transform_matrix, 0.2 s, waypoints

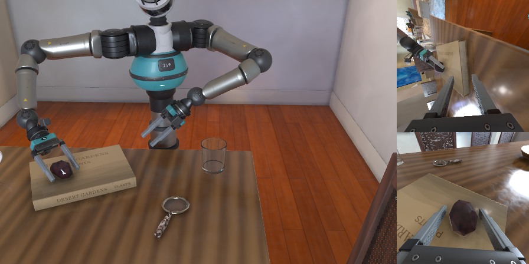R 297 -448 912, 74 33 -58, 41 -91 0, 80. L 262 -144 947, -1 -82 -58, 1 58 -82, 43. Camera 1432 -488 1611, -80 37 -47, 42 91 0
right matrix: 0.527 0.411 0.744 0.297 0.242 -0.912 0.332 -0.448 0.815 0.005 -0.580 0.912; gripper: 0.080
left matrix: -1.000 0.007 -0.015 0.262 0.016 0.577 -0.816 -0.144 0.003 -0.816 -0.577 0.947; gripper: 0.043

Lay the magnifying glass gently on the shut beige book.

right matrix: 0.527 0.411 0.744 0.297 0.241 -0.912 0.332 -0.449 0.815 0.004 -0.580 0.915
left matrix: -1.000 0.006 -0.015 0.262 0.016 0.577 -0.816 -0.144 0.003 -0.816 -0.577 0.947
